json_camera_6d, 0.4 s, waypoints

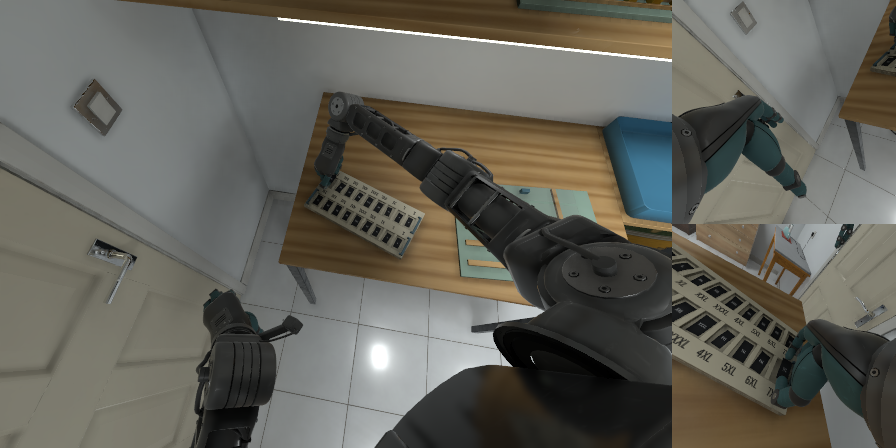R -14 -138 859, 0 40 92, -51 79 -35, 19, tips 16 23 107, 17 69 108, 7 45 63, -11 43 56. L -181 185 549, 0 41 91, 71 65 -29, 96, tips 15 12 123, 21 -106 124, 4 -106 125, -13 -107 122. Base. Head -45 66. Camera 756, 0 -41 -91
{"right": {"position": [-0.014, -0.138, 0.859], "rotation": [0.858, 0.472, -0.202, -0.513, 0.786, -0.346], "gripper": 0.019, "thumb": [0.016, 0.023, 0.107], "index": [0.017, 0.069, 0.108], "middle": [0.007, 0.045, 0.063], "ring": [-0.011, 0.043, 0.056]}, "left": {"position": [-0.181, 0.185, 0.549], "rotation": [0.708, -0.646, 0.288, 0.707, 0.646, -0.288], "gripper": 0.096, "thumb": [0.015, 0.012, 0.123], "index": [0.021, -0.106, 0.124], "middle": [0.004, -0.106, 0.125], "ring": [-0.013, -0.107, 0.122]}, "base": [0.000, 0.000, 0.000], "head": [-0.785, 1.152]}

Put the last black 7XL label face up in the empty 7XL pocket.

{"right": {"position": [-0.015, -0.132, 0.870], "rotation": [0.864, 0.462, -0.201, -0.503, 0.788, -0.355], "gripper": 0.004, "thumb": [0.016, 0.027, 0.105], "index": [0.018, 0.062, 0.106], "middle": [0.007, 0.045, 0.063], "ring": [-0.011, 0.043, 0.056]}, "left": {"position": [-0.181, 0.185, 0.549], "rotation": [0.708, -0.645, 0.288, 0.707, 0.646, -0.288], "gripper": 0.096, "thumb": [0.015, 0.012, 0.123], "index": [0.021, -0.106, 0.124], "middle": [0.004, -0.106, 0.125], "ring": [-0.013, -0.107, 0.122]}, "base": [0.000, 0.000, 0.000], "head": [-0.783, 1.152]}
